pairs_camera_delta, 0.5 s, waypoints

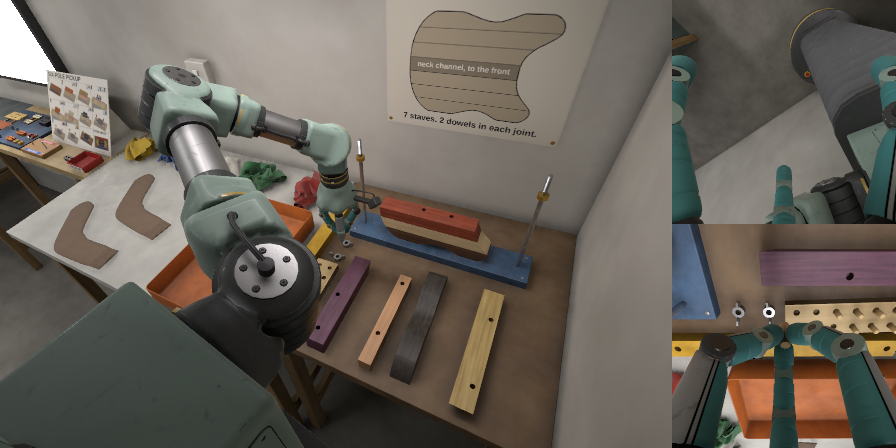R 13 14 883, 10 71 70, -84 44 -32, 4, tips 0 -9 146, 9 5 146, -9 5 146. L -542 171 277, 11 71 70, 59 -61 52, 142, tips 0 82 147, 71 -41 147, -71 -41 147. Base. Camera 787, -11 -71 -70

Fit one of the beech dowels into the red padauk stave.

R: position x=+162 y=-74 z=+21 rotation rx=+0.1 ry=+0.3 rz=-0.3 grip=-4 thumb thumb_x=+0 thumb_y=+12 thumb_z=-6 index index_x=-15 index_y=-9 index_z=-9 middle middle_x=+15 middle_y=-9 middle_z=-9 | L: position x=+0 y=+0 z=+0 rotation rx=+0.1 ry=+0.0 rz=+0.0 | base forward=+0 left=+0 turn_left=+0.0
